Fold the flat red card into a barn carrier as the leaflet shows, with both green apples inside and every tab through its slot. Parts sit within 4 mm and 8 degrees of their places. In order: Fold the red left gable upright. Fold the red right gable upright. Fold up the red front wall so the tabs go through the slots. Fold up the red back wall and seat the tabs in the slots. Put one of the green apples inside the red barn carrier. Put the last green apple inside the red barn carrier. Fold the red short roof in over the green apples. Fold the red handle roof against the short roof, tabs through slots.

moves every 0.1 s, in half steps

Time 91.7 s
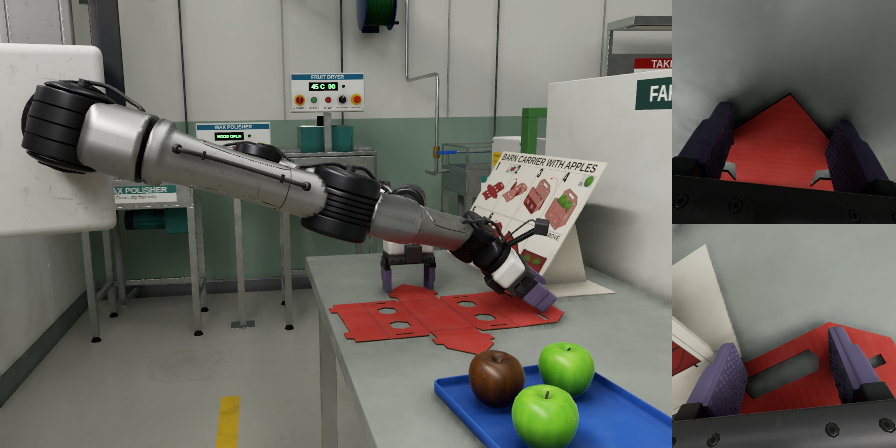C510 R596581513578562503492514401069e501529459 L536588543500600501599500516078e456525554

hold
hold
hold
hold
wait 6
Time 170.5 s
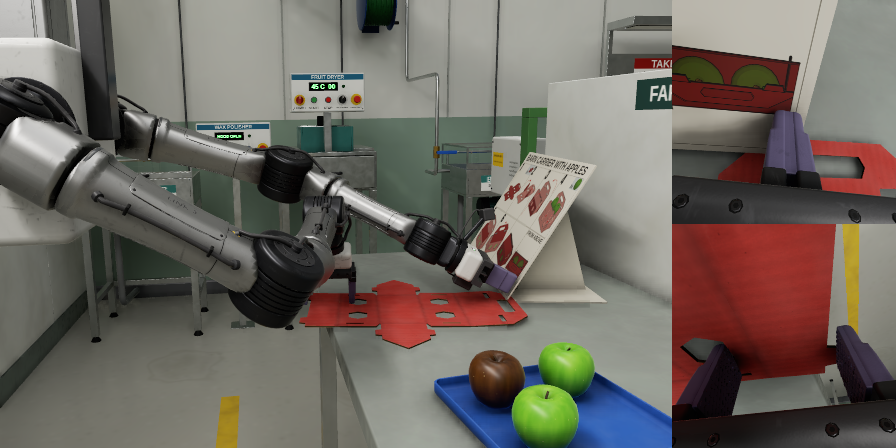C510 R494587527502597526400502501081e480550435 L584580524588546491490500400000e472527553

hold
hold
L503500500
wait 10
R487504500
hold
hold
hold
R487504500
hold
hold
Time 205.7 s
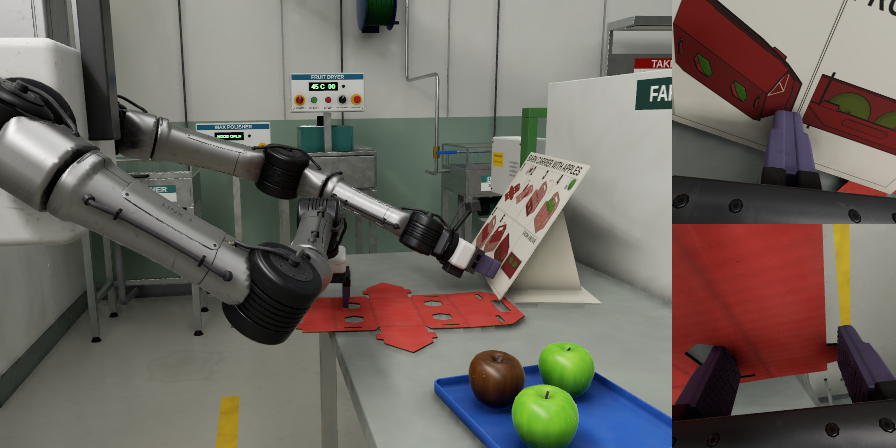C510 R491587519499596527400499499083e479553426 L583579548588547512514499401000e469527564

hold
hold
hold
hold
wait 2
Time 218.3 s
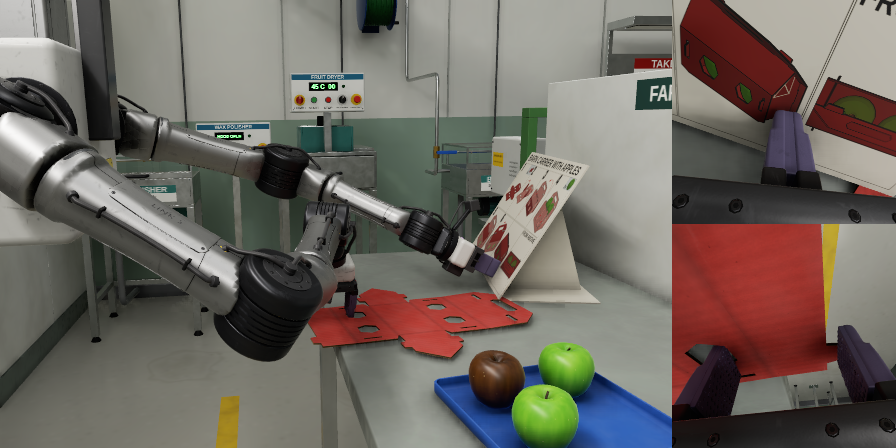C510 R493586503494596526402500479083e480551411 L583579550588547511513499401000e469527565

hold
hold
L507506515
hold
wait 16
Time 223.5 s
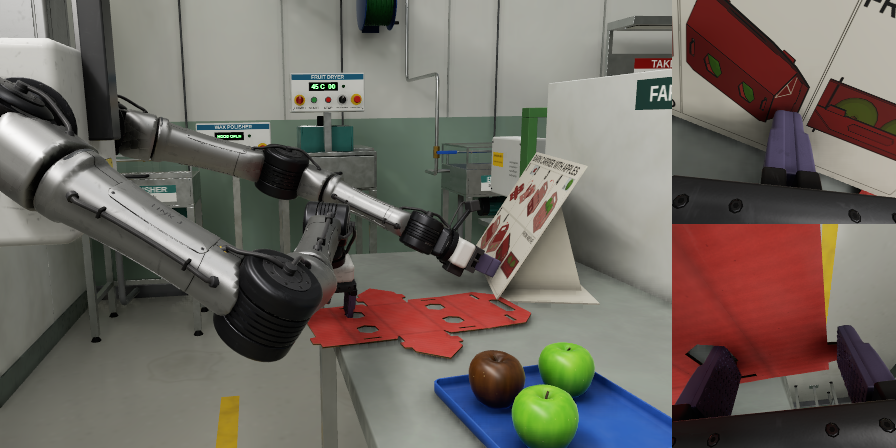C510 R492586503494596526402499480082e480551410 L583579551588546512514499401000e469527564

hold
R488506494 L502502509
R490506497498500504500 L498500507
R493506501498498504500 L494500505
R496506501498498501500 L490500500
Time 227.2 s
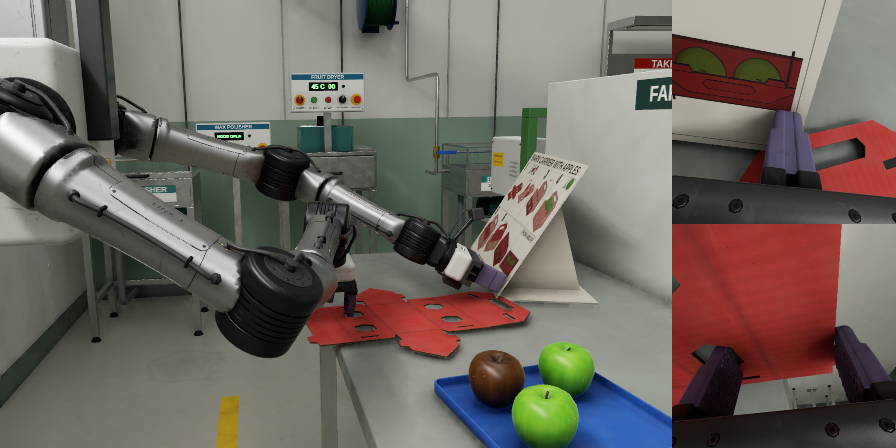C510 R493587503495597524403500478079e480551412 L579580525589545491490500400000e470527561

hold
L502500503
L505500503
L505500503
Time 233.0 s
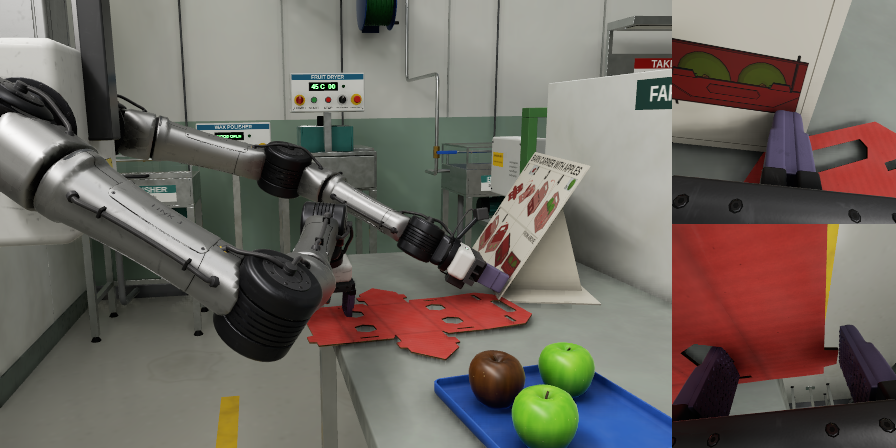C510 R491587503494597526403500477085e480551411 L580580525587548489489498401000e471525559

hold
hold
hold
hold
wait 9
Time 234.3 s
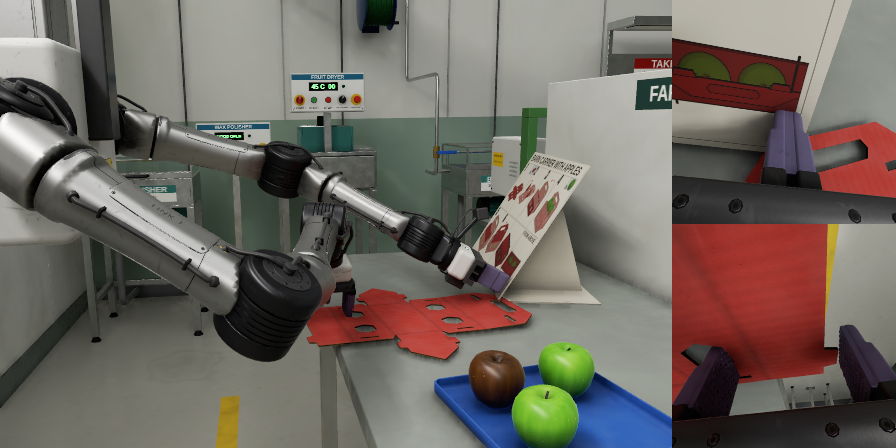C510 R491587503494597525403500477085e480551411 L580580525587548489489498401000e471525559

hold
hold
R473506495
hold
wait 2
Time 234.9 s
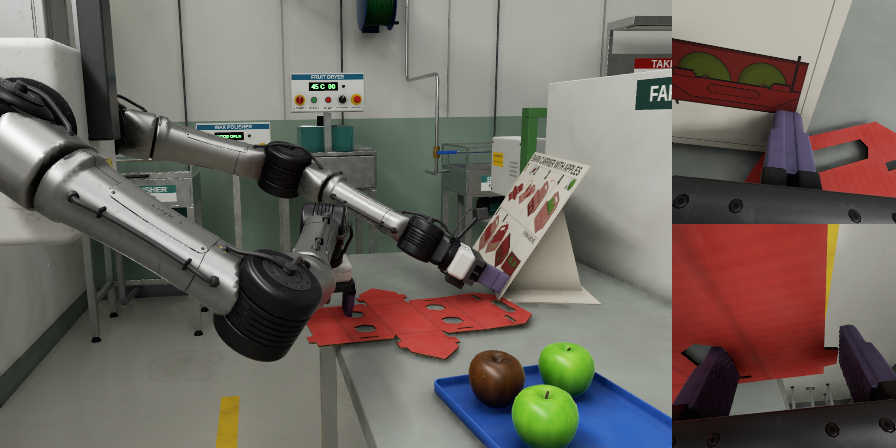C510 R491587503494597525403500477085e480551411 L580580525587548489489499401000e471525559

hold
hold
hold
hold
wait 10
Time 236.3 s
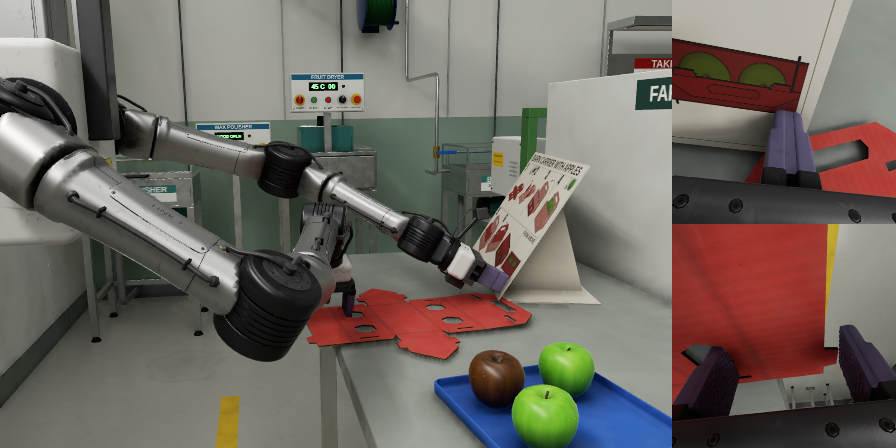C510 R491587503494597525403500477085e480551411 L580580525587548489489499401000e471525559

hold
hold
hold
hold
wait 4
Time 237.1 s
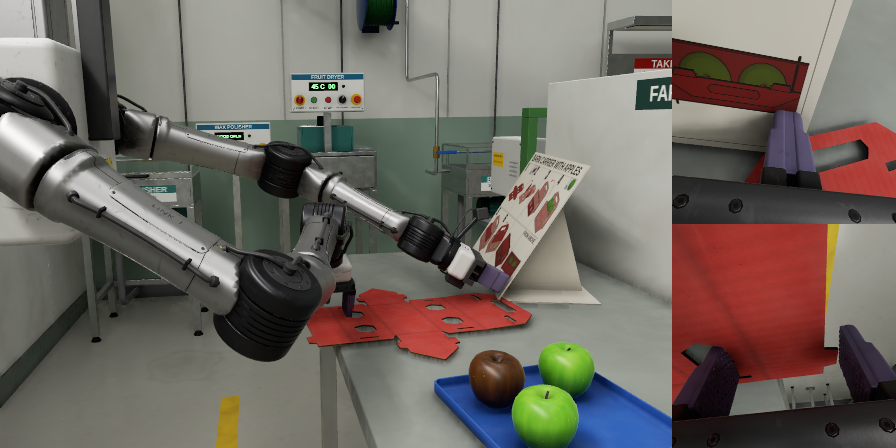C510 R491587503494597525403500477085e480551411 L580580525587548489489499401000e471525559

hold
hold
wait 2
R476506496
hold
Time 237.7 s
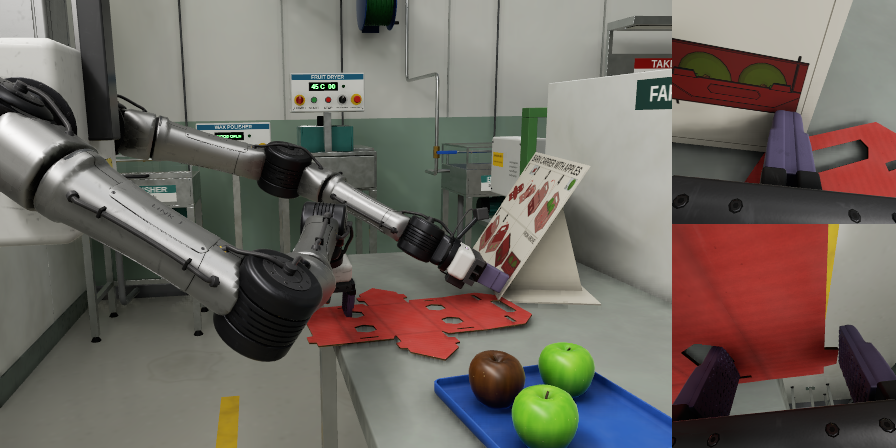C510 R491587503494597525403500477085e480551411 L580580525587548489489499401000e471525559

hold
hold
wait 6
R475506497497500510500
hold
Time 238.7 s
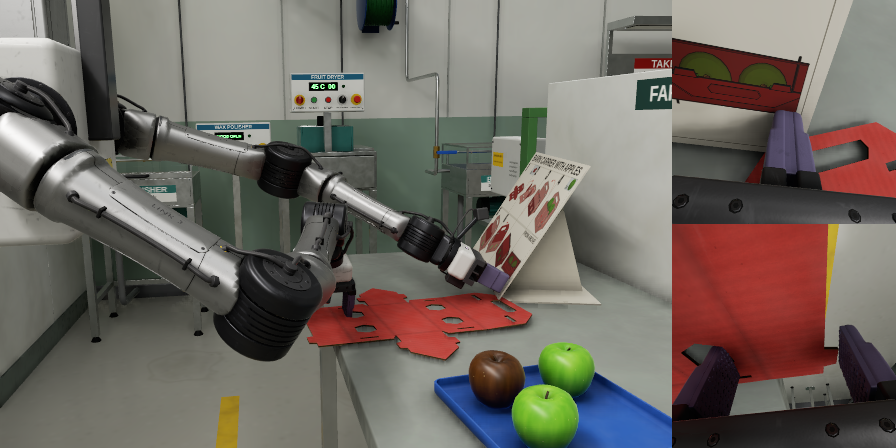C510 R492587503494597525403500477085e480551411 L581580525587548489489499401000e471525559

hold
hold
R475506494
hold
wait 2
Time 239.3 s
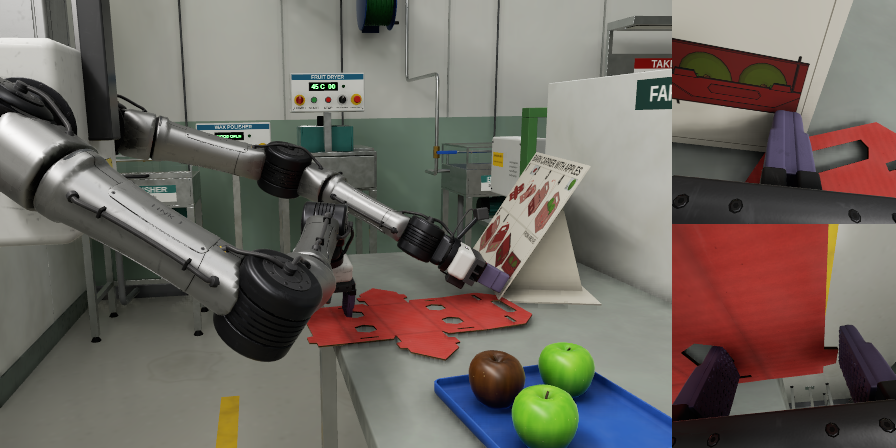C510 R492587503494596526403500477085e480551411 L581580525587548489489499401000e471525559

hold
hold
hold
hold
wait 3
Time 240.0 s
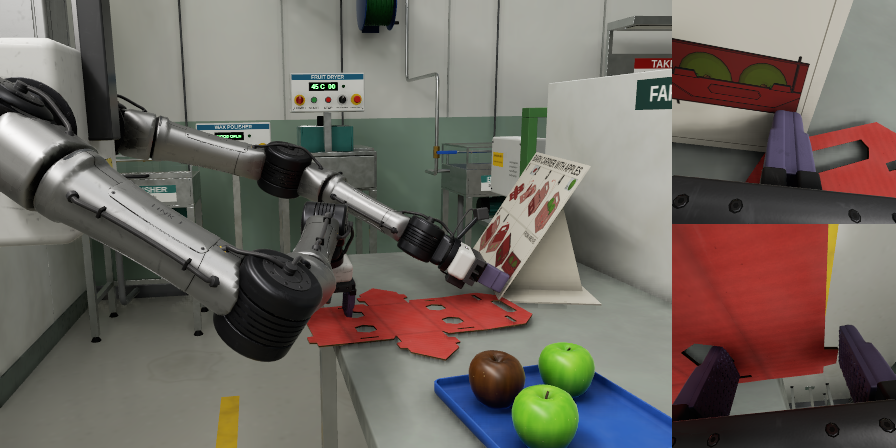C510 R492587503494597525403500477085e480551411 L581580525587548489489499401000e471525559

hold
hold
hold
hold
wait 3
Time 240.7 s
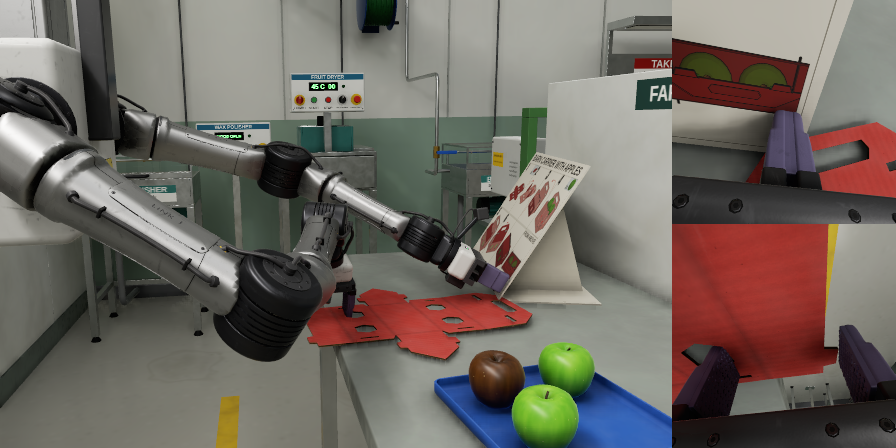C510 R492587503494597525403500477085e480551411 L581580525587548489489499401000e471525559

hold
hold
hold
hold
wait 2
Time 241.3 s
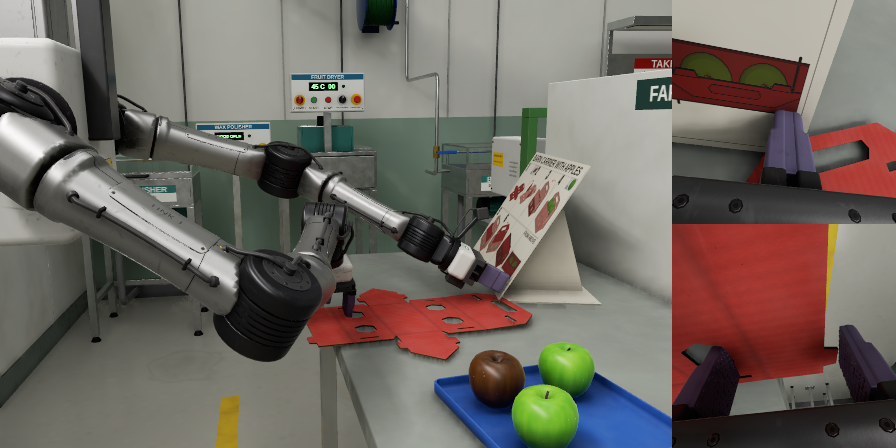C510 R492587503494597526403500477085e480551411 L581580525587548489489499401000e471525559

hold
hold
hold
hold
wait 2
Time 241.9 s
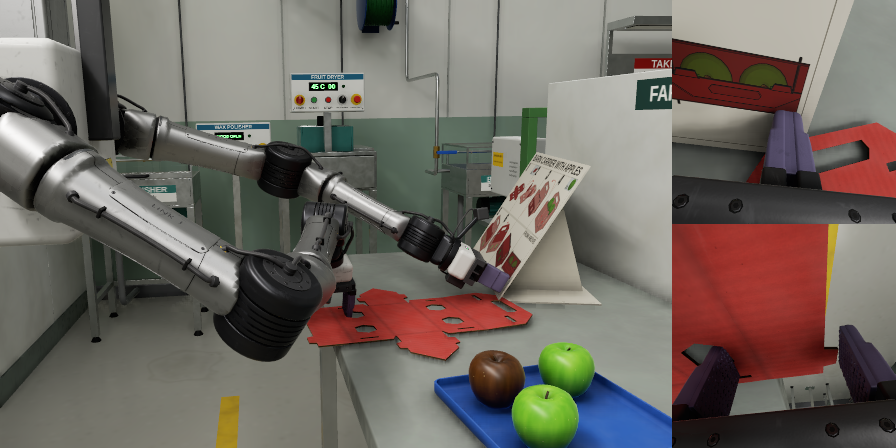C510 R492587503494597525403500477085e480551411 L581580525587548489489499401000e471525559

hold
hold
hold
hold
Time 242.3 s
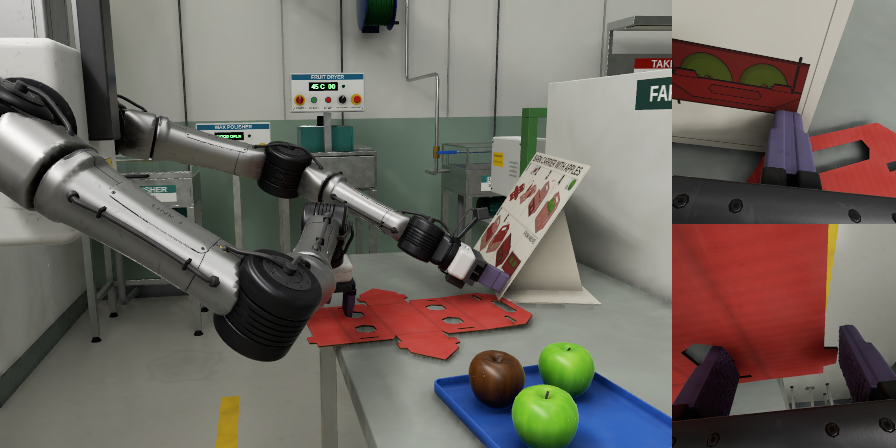C510 R492587503494597525403500477085e480551411 L581580525587548489489499401000e471525559

hold
hold
hold
hold
hold
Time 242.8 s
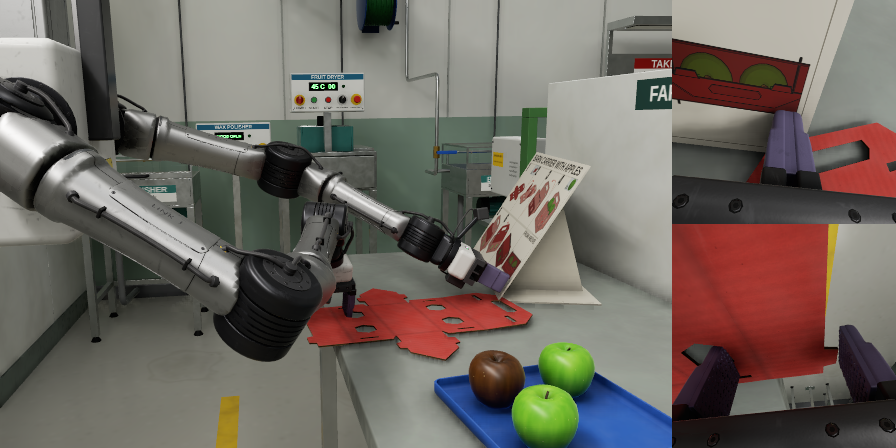C510 R492587503494597525403500477085e480551411 L581580525587548489489499401000e471525559

hold
hold
hold
hold
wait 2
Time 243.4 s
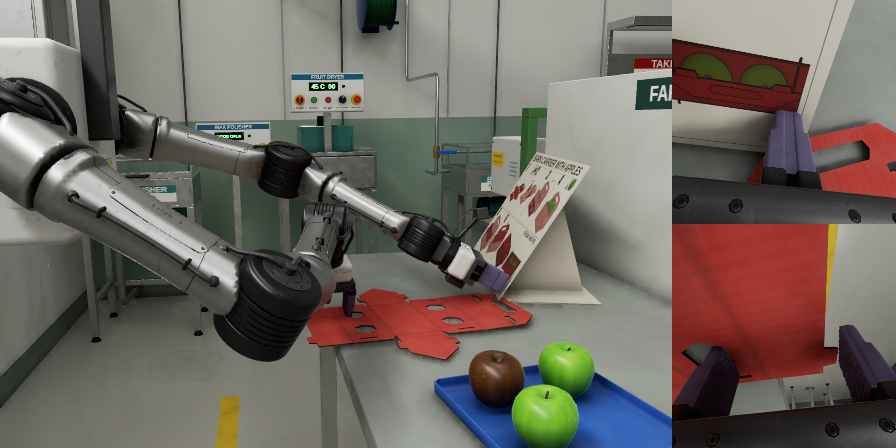C510 R492587503494597526403500477085e480551411 L581580525587548490489499401000e471525559

hold
hold
hold
hold
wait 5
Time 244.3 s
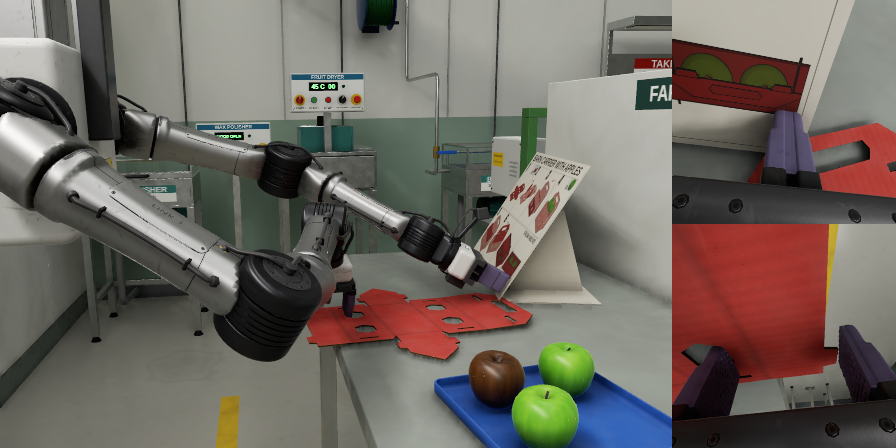C510 R492587503494597525403500477085e480551411 L581580525587548490489499401000e471525559

hold
hold
hold
hold
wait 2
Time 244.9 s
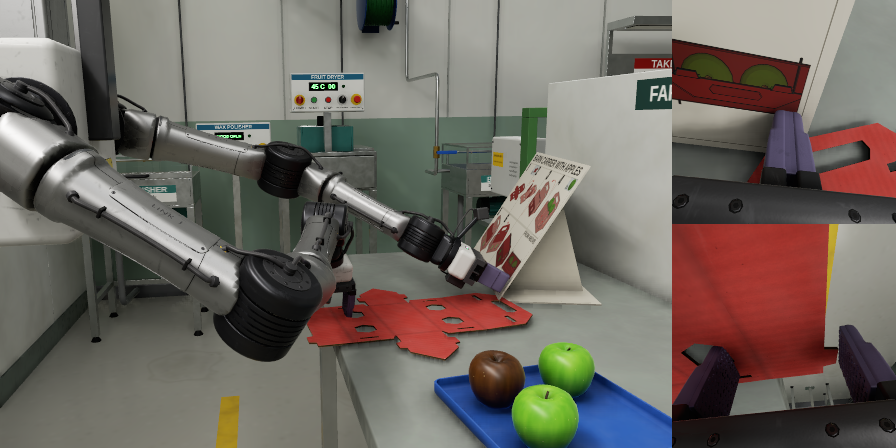C510 R492587503494597525403500477085e480551411 L581580525587548490489499401000e471525559

hold
hold
hold
hold
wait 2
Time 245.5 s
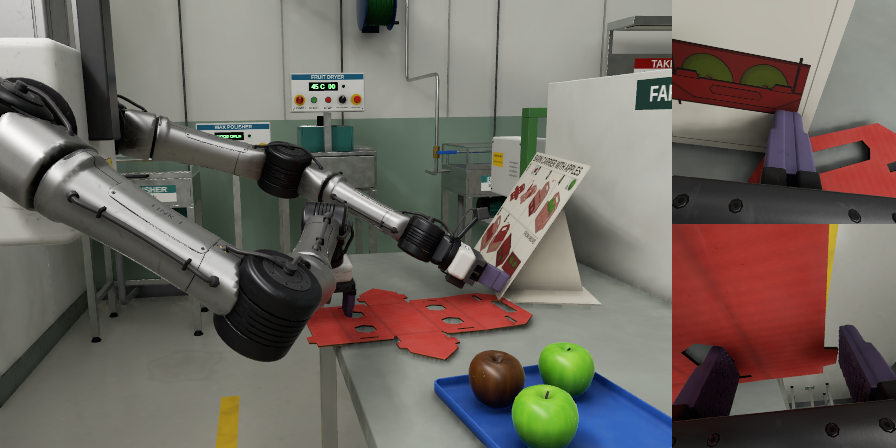C510 R492587503494597525403500477085e480551411 L581580525587548490489499401000e471525559

hold
hold
hold
hold
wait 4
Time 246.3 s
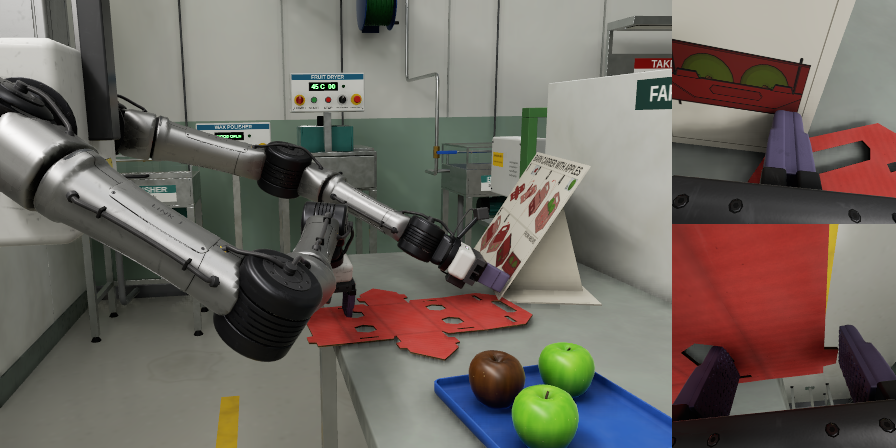C510 R492587503494597525403500477085e480551411 L581580525587548490489499401000e471525559

hold
hold
hold
hold
hold
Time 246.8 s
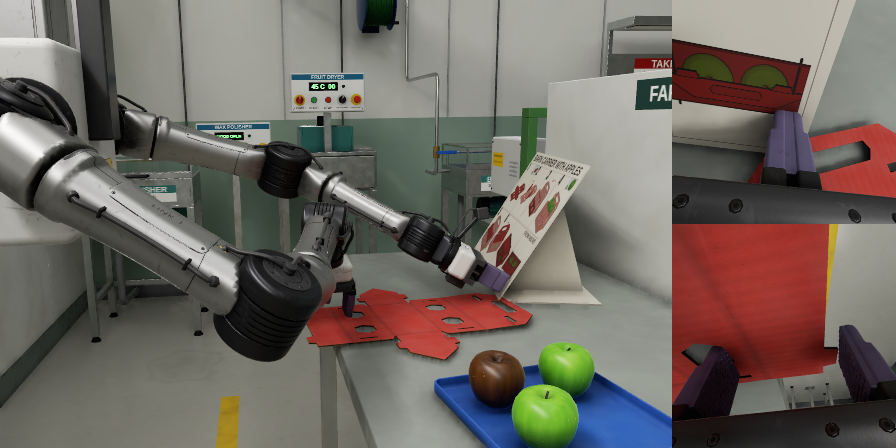C510 R492587503494597525403500477085e480551411 L581580525587548490489499401000e471525559

hold
hold
hold
hold
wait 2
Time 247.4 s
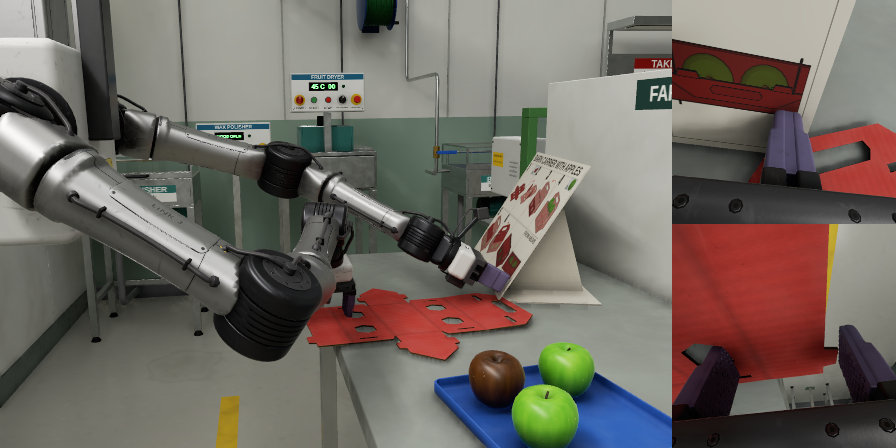C510 R492587503494597525403500477085e480551411 L581580525587548490489499401000e471525559

hold
hold
hold
hold
hold
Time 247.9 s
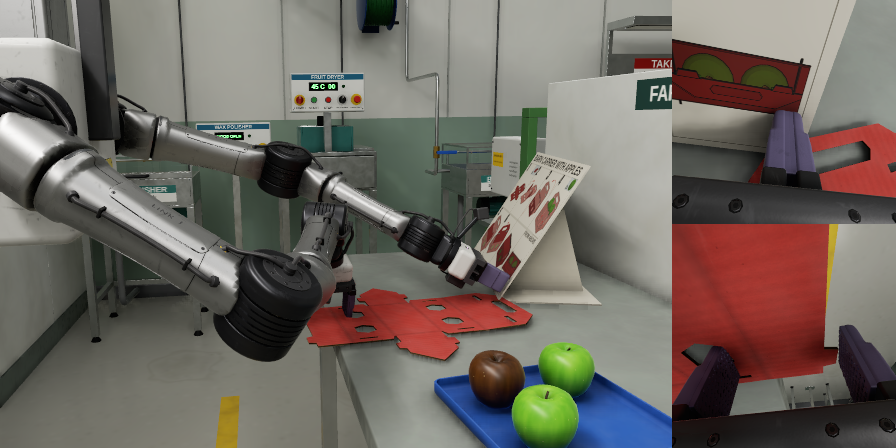C510 R492587503494597525403500477085e480551411 L581580525587548490489499401000e471525559

hold
hold
hold
hold
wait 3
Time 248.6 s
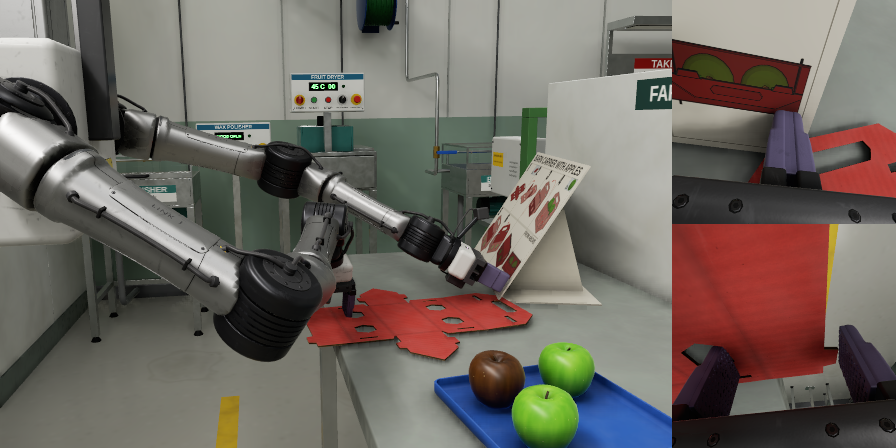C510 R492587503494597525403500477085e480551411 L581580525587548490489499401000e471525559

hold
hold
hold
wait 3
R473506495
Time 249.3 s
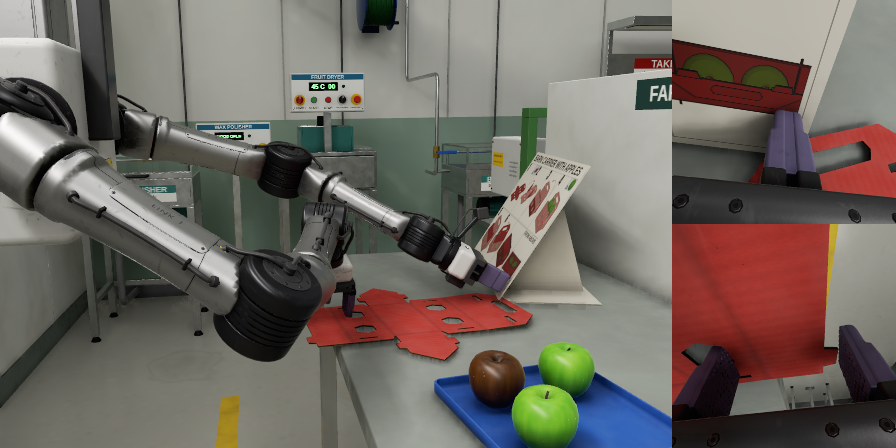C510 R492587503494597525403500477085e480551411 L581580525587548490489499401000e471525559

hold
hold
R472506497
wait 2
R471506495
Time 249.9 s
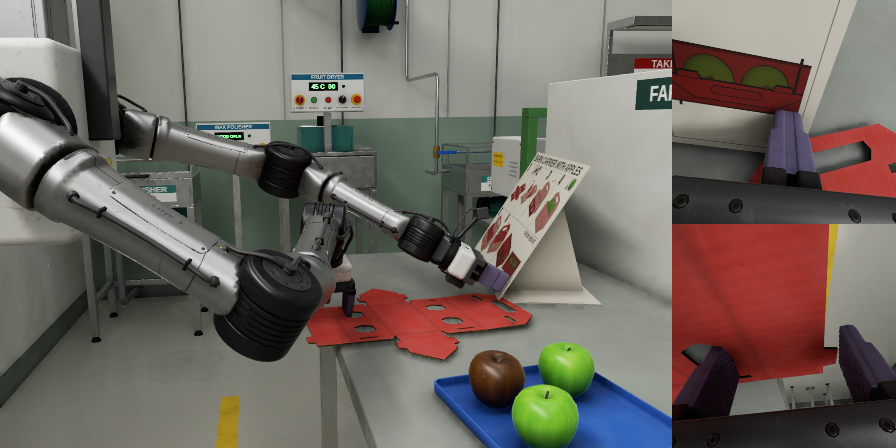C510 R491587503494597525403500477085e480551411 L581580525587548490489499401000e471525559

L518500514
hold
hold
R471506495
hold
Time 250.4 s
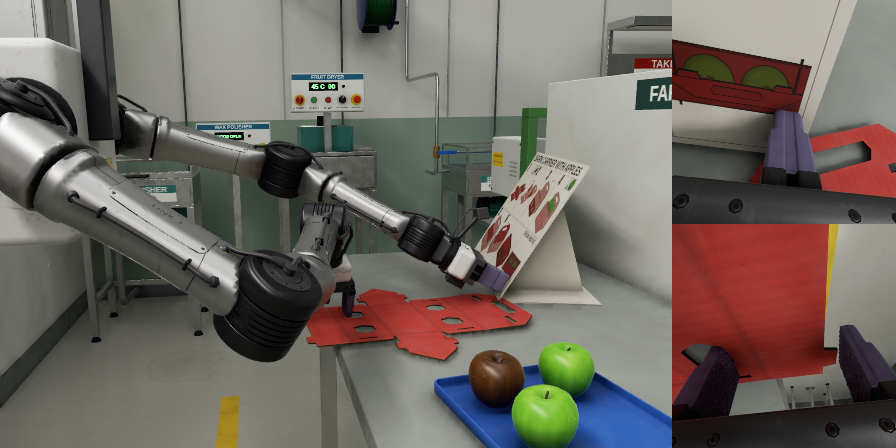C510 R491587503494597525403500477086e480552411 L581580525587548489489499401000e471525559

hold
hold
hold
hold
hold
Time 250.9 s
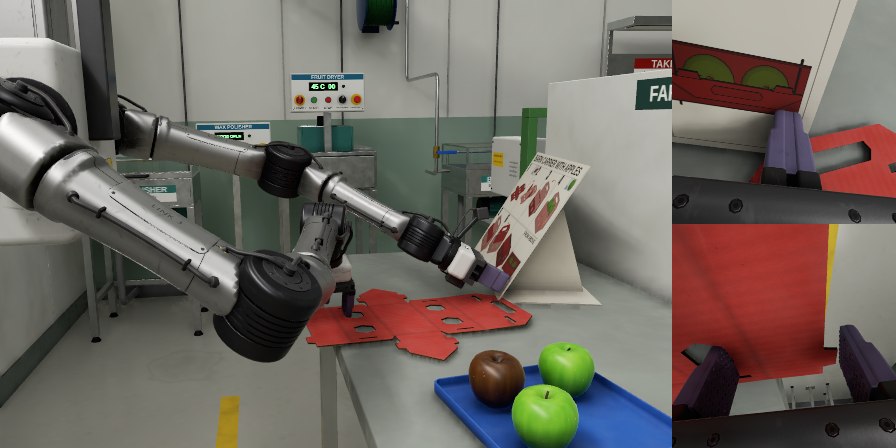C510 R491587503494597526403500477086e480552411 L581580525587548489489499401000e471525559

hold
hold
hold
hold
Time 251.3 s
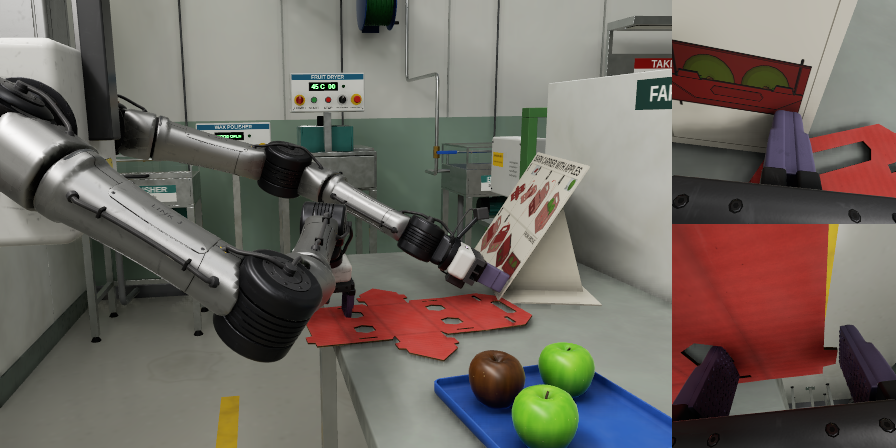C510 R491587503494597525403500477085e480552411 L581580525587548489489499401000e471525559

hold
hold
hold
hold
hold
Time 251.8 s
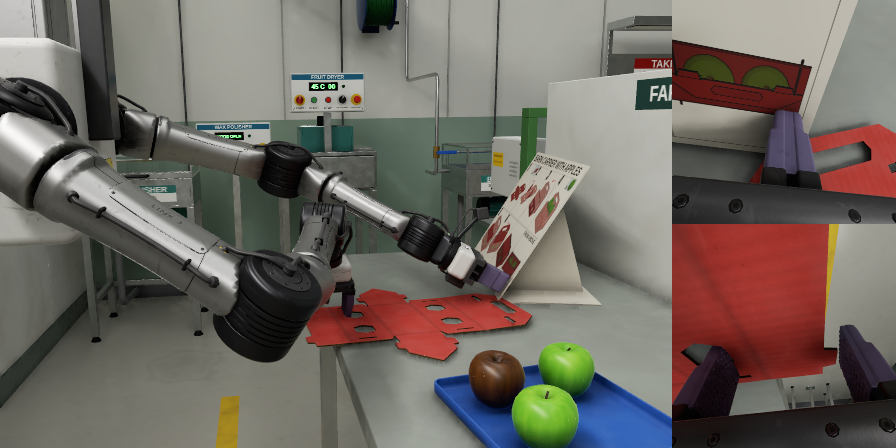C510 R491587503494597525403500477085e480552411 L581580525587548489489499401000e471525559

hold
hold
hold
hold
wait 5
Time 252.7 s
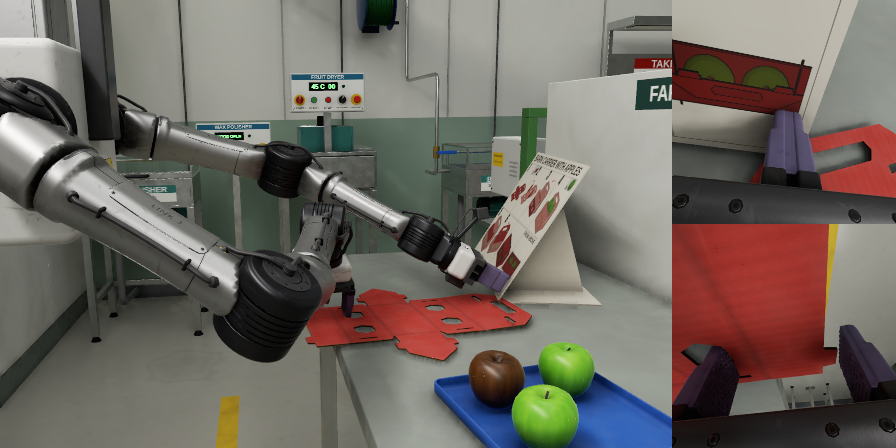C510 R491587503494597525403500477085e480552411 L581580525587548489489499401000e471525559

hold
hold
R471506495
hold
hold
R469506496
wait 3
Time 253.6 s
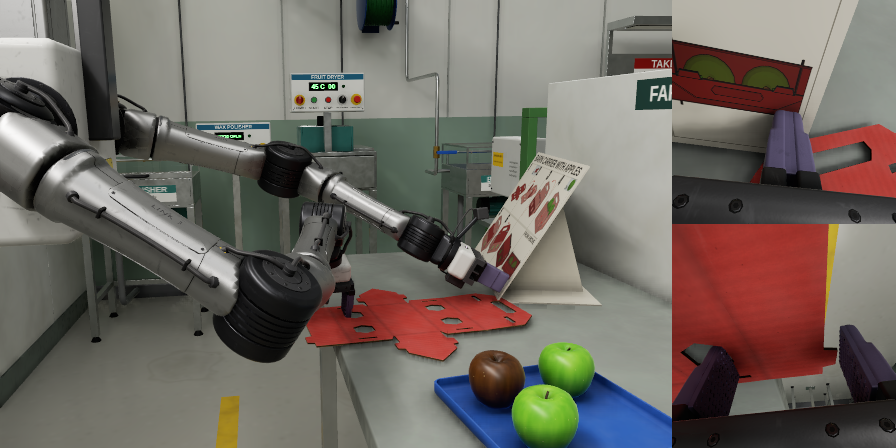C510 R491587503494597525403500477086e480552411 L581580525587548489489499401000e471525559

R468506495
hold
hold
hold
R468506495
R466506496
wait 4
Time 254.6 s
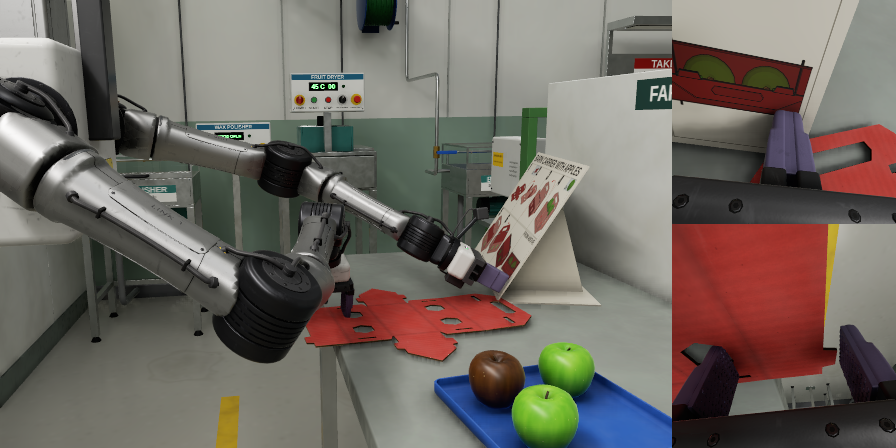C510 R491587503495597526403501477086e480552410 L580580524587548489488498401000e471525560

hold
hold
hold
hold
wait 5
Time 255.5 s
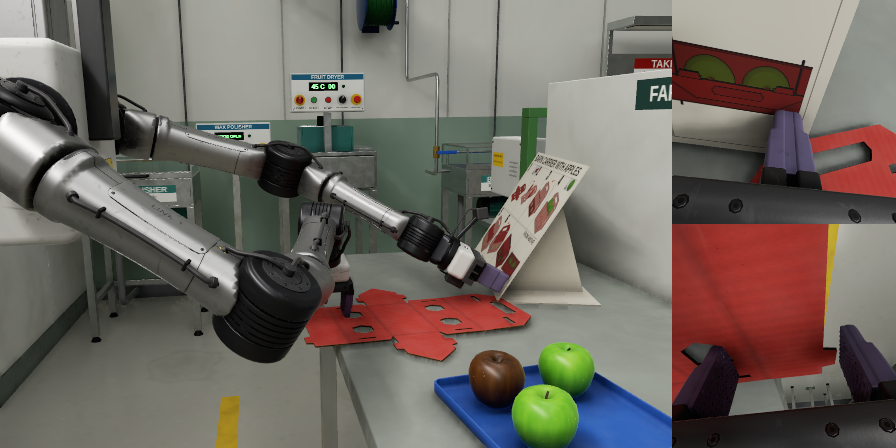C510 R491587503495597526403501477086e480552410 L580580524587548489488498401000e471525560

hold
hold
hold
hold
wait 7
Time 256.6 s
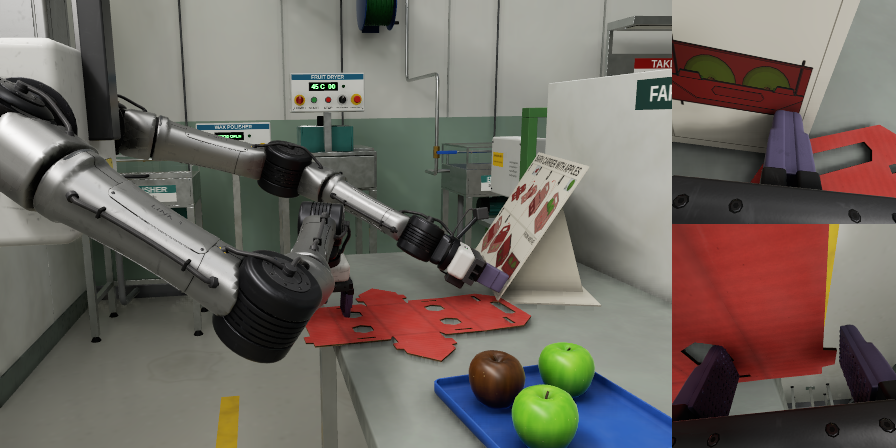C510 R491587503495597526403501477086e480552410 L580580524587548489488498401000e471525560

hold
hold
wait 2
R468508495
hold
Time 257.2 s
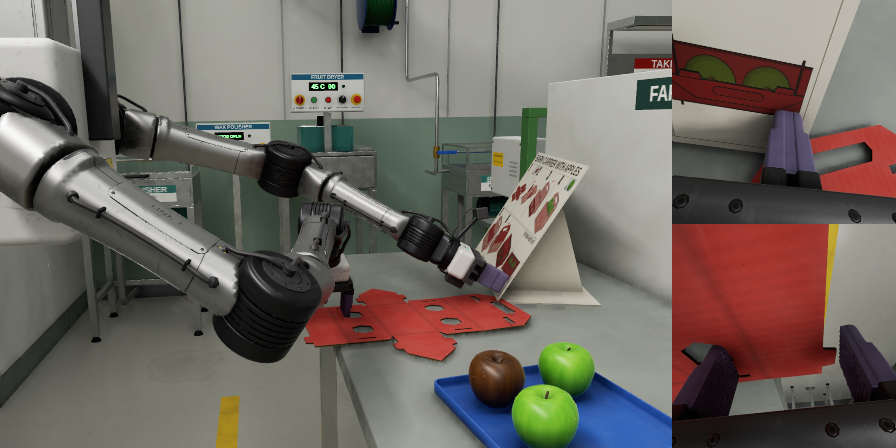C510 R490586503495597526403501477086e480552410 L580580524587548489488498401000e471525560

hold
hold
R466508496496500511490
hold
hold
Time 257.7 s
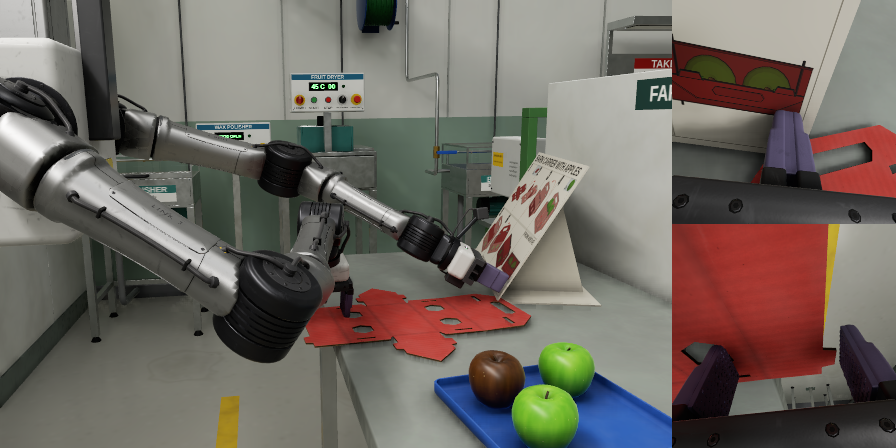C510 R490586503495597525403501477086e480552410 L580580524587548489488498401000e471525560

hold
R465508494497500512497
R465508494
hold
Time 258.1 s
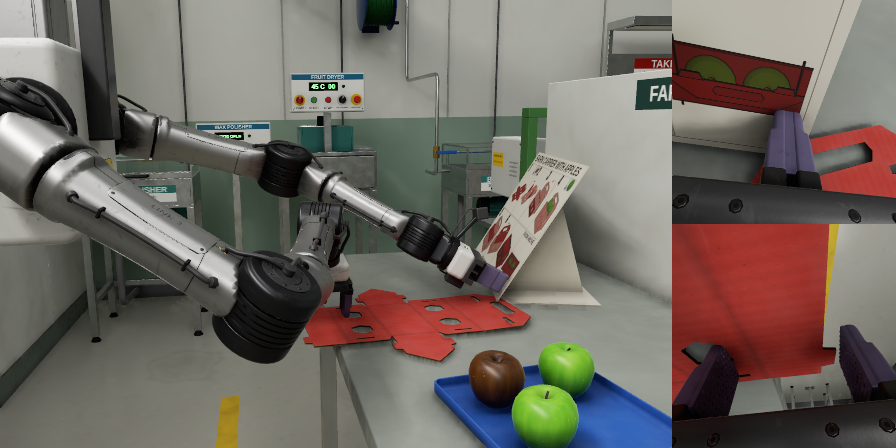C510 R490586502495597526403501477086e479552410 L580580524587548489488498401000e471525560

R466508496
hold
hold
R466508496496500511504
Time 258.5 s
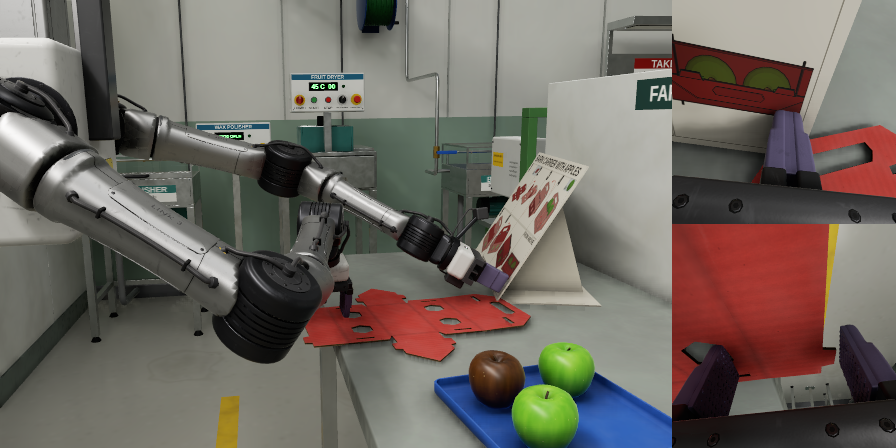C510 R490586503495597526403501477086e479552410 L580580524587548489488498401000e471525560

hold
R466508496497500512490
hold
hold
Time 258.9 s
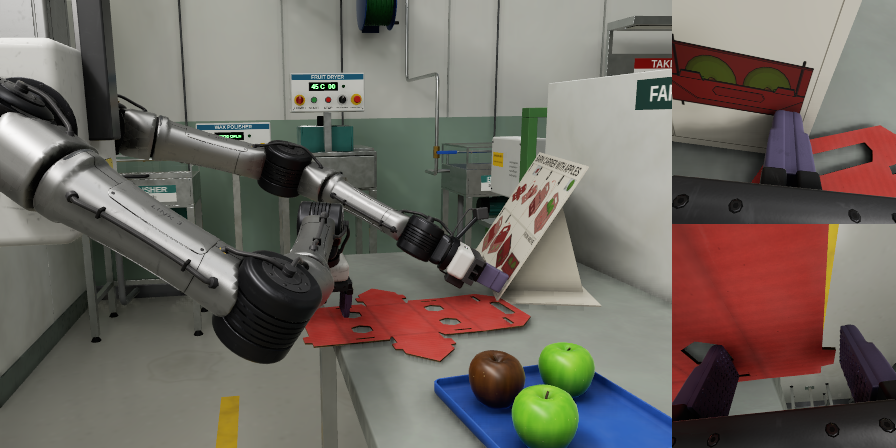C510 R490586503495596526403501477086e479552410 L580580524587548489488498401000e471525560

R468508495496500511500
R465508494496500511495
hold
hold
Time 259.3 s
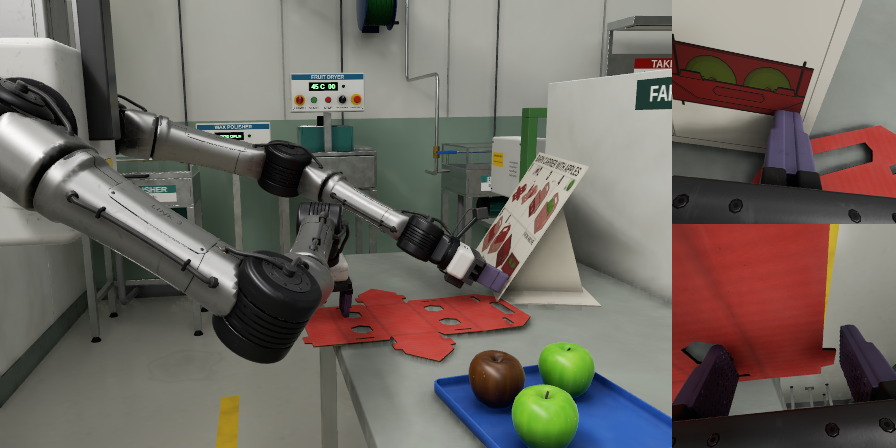C510 R490586502495597526403501477086e480552410 L580580524587548489488498401000e471525560

hold
hold
hold
hold
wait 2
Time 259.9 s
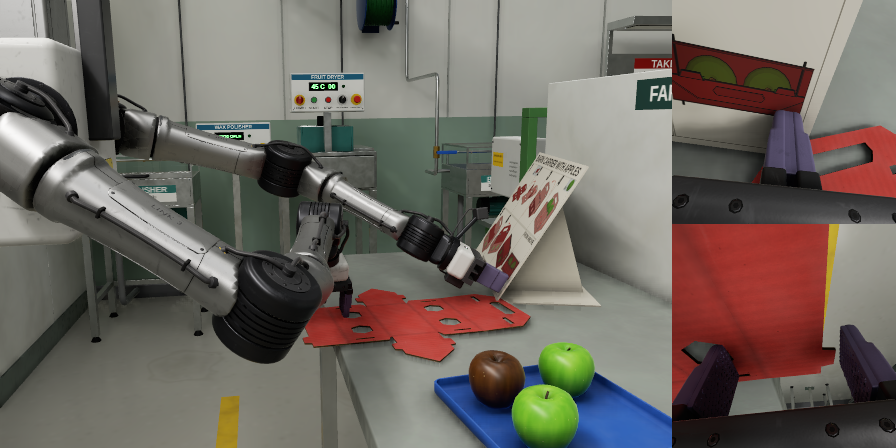C510 R490586502495597526403501477086e480552410 L580580524587548489488498401000e471525560

hold
hold
hold
hold
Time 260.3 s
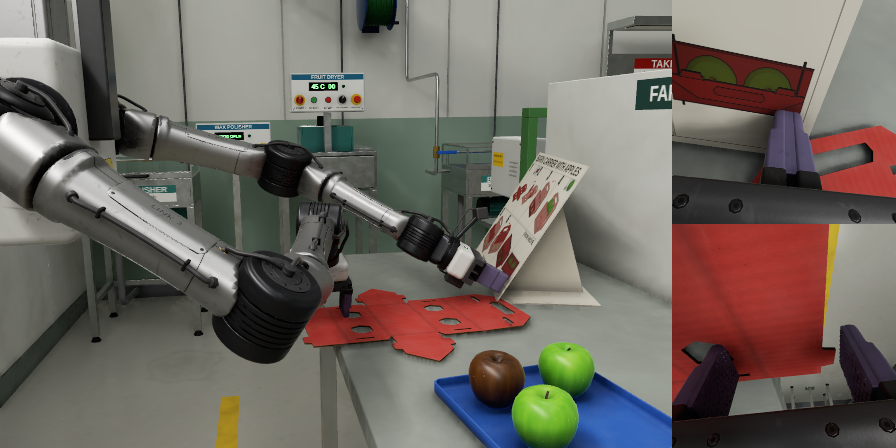C510 R490586502495597526403501477086e480552410 L580580524587548489488498401000e471525560

hold
hold
hold
hold
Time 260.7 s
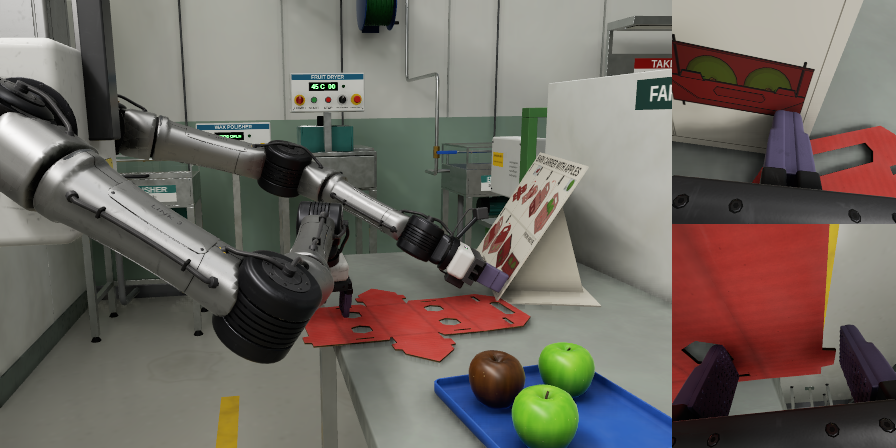C510 R490586502495597525403501477086e480552410 L580580524587548489488498401000e471525560

R472508497 L520500515
R476508499 L514500514
R480508500496500511504 L510500513
R486508501 L505500509
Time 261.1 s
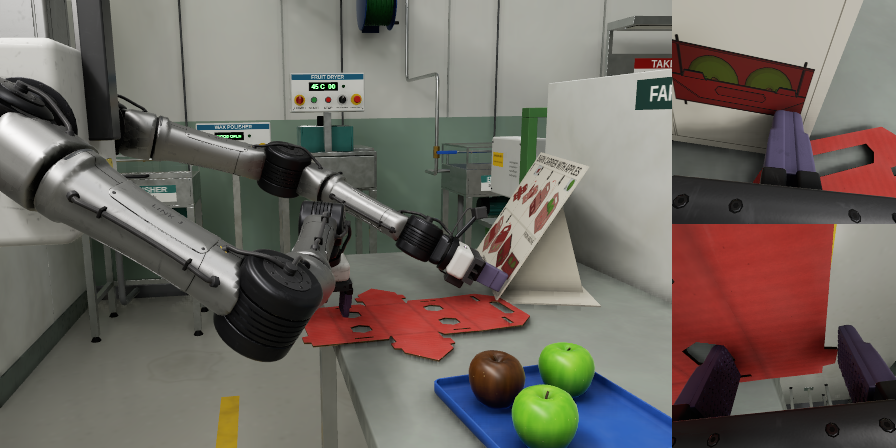C510 R490586503494597525403499477083e480551411 L580579525588547490489499401000e471525561

R490508500 L501500507
R496508501 L498500507
R498506501 L498502514
R501508502501500504510 L499504524
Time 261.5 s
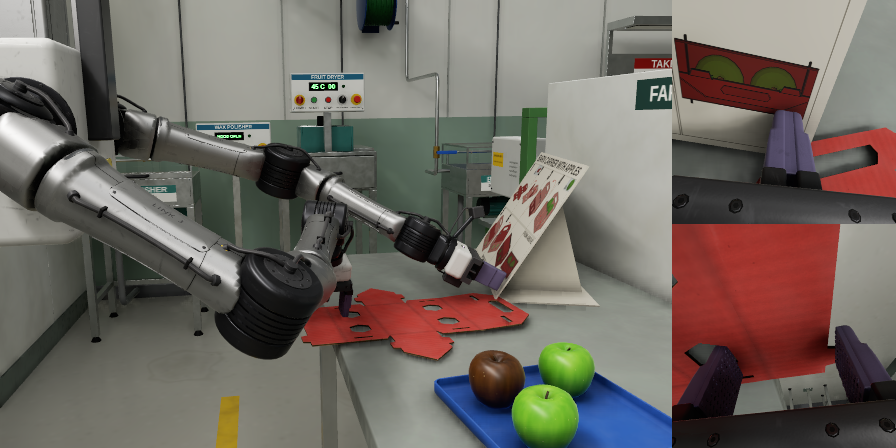C510 R491586503491597524403497477079e480551412 L579579526588546491490500400000e470526562

R501508502 L499504528
R501508502500500503500 L503502526
L504500528500498500500
L502500529
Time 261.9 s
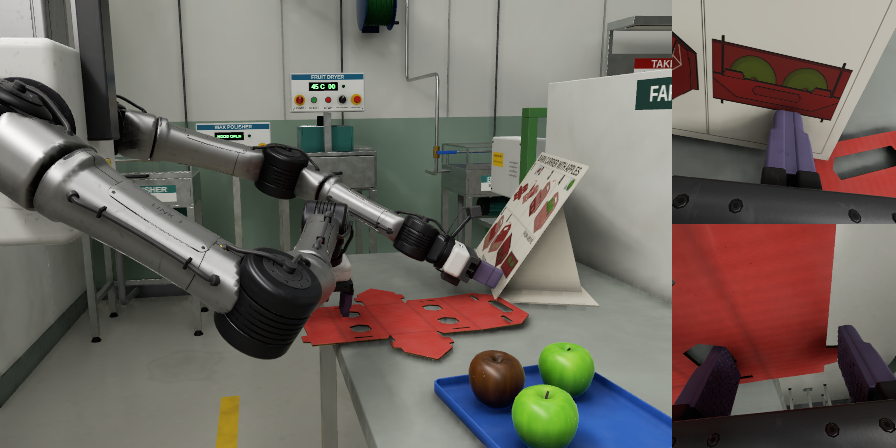C510 R490586503491597524403497477087e480551412 L579580532589546492491500400000e469526564

R504508502500500503496 L501500524
L505498516
L503498508
L502500503
